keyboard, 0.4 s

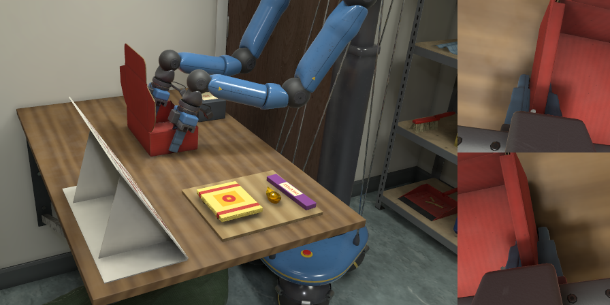R -250 717 1676, -32 93 -16, -44 0 90, 13. L -142 714 1461, -34 92 -17, -45 0 89, 13. Base. Camera 738, 2 44 90, 100 -5 0

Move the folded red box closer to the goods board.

R> d57 r11 s42 e4 x10 L> d44 r11 s48 e4 x10
